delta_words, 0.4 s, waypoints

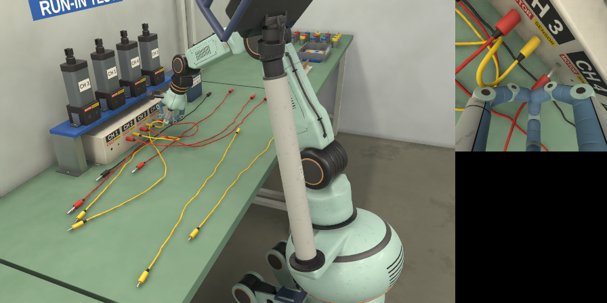R -242 592 1317, -38 91 15, 13 -11 99, 0, tips 0 -7 133, 9 3 127, -4 8 134. Base. Camera 631, -1 48 88, 100 3 0

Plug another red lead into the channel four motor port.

R left 10 away 4 tipaway 1 tipleft 3 close 1t500511492i495499497m513487487 B500500500
